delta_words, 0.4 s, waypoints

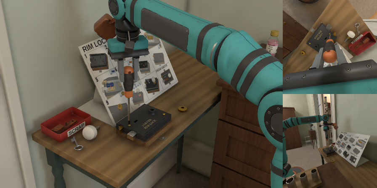R -36 496 969, 1 100 0, -95 1 -32, 31. Base. Camera 725, 0 50 87, 100 -1 0

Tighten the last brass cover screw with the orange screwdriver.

R left 4 near 3 ccw 59 close 31 B500500500
